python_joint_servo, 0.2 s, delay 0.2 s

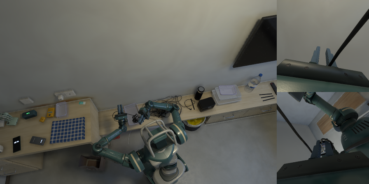R joints 59 29 -43 116 152 -55 69, 280 21 536, -56 80 21, -53 -15 -83, 14. L joints 111 43 -124 124 -41 -72 83, 529 89 494, 81 -37 46, 3 -75 -66, 20. Torso joints 151. Base. Camera -240 236 1998, 46 -21 -86, -52 -85 -7
right.servo_j([1.027, 0.503, -0.753, 2.018, 2.657, -0.955, 1.202])
right.gripper.move(0.014)
left.servo_j([1.932, 0.745, -2.161, 2.165, -0.712, -1.256, 1.455])
left.gripper.move(0.020)
torso.move(0.151)
base.move(0.000, 0.000, 0.000)

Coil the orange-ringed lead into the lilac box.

right.servo_j([0.925, 0.312, -0.526, 1.978, 2.496, -0.798, 1.264])
right.gripper.move(0.000)
left.servo_j([1.927, 0.726, -2.152, 2.172, -0.660, -1.318, 1.398])
